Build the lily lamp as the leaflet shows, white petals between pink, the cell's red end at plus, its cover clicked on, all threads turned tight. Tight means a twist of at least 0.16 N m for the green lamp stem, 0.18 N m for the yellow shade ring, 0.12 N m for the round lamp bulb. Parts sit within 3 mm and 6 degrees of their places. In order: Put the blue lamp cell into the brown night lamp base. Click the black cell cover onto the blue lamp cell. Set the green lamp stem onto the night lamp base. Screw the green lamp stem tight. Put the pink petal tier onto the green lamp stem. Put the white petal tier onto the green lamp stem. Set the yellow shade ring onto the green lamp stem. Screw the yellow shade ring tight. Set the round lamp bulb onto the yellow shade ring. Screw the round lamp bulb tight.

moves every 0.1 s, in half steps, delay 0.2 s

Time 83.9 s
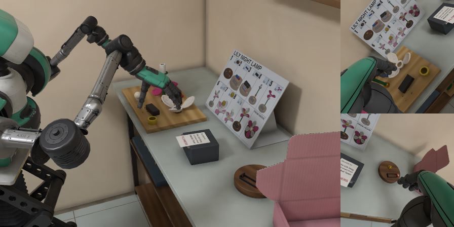C529 R487636512499600499600501504096t515488623i521606624m504606625r487607622l472604602e434623440 L441649620501600500400501496096t515512623i521394624m504394625r487393622l472396602e357655644

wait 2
Ri501500500r500489501l500498501
Ri502500500m501500500r500458494l502476507
Rm502500500r502436467l506446496
Rm502500500r503448447l507438468
Ri501500500r502475456l504461454
Rl502488462
hold
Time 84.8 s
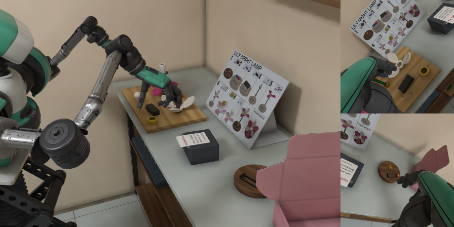C529 R487636512499600499600501504096t515488623i523606624m506606625r489543592l477551599e434623440 L441649620501600500400501496096t515512623i521394624m504394625r487393622l472396602e357655644

Ri500498501r500501495l501500494
R500498500t500506501i500491501m500494500 L494494496500502500500
R500496500t500511501i500486501m500488500l500500499 L485486488500506500500
Rt500512501i500488500m500488500 L468474477500512500500
Rt500513500i500490499m500488500 L454460466500516500500
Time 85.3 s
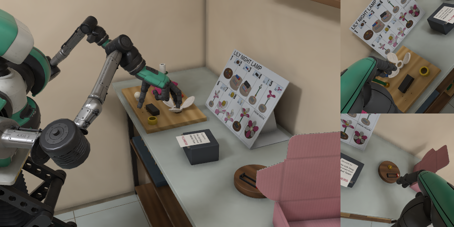C529 R487636512499600499600501504096t515489623i524602625m506605625r490540568l479539560e434623440 L441649620501600500400501497096t515512623i521394624m504394625r487393622l472396602e357655644

Rt500513500i500489500m500488500 L441448455500520500500
Rt500513500i500488500m500488500 L432440448498524501500
Rt500513500i500487500m500488500 L430440449498526501500e498470511
Rt500511500i500493500m500488500 L436444453499524503500
Rt500508500i500495500m500495500 L448458463499520503500
